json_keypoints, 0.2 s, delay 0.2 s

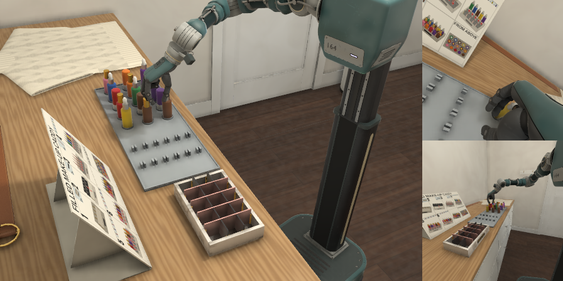R 475 -393 156, 1 2 -100, 92 -39 1, 22, tips 15 28 125, 24 66 126, 6 66 125, -10 41 66, -21 40 59. Base. Camera 1141 661 913, -52 -61 -60, -77 64 2
{"arm": {"points": [473.7, -395.0, 275.6, 455.8, -384.7, 155.6, 494.9, -401.1, 155.8], "thumb": [15.1, 28.4, 124.7], "index": [23.7, 65.9, 125.7], "middle": [6.3, 65.7, 125.4], "ring": [-9.8, 40.6, 66.1], "little": [-21.1, 39.5, 59.3]}, "base": [0.0, 0.0, 0.000]}

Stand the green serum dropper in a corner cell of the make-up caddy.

{"arm": {"points": [455.0, -487.8, 275.1, 437.9, -472.3, 155.3, 471.4, -501.1, 155.0], "thumb": [15.2, 27.8, 124.7], "index": [23.7, 66.6, 125.7], "middle": [6.3, 66.7, 125.4], "little": [-20.8, 39.6, 59.4]}, "base": [-0.1, -0.1, 0.000]}
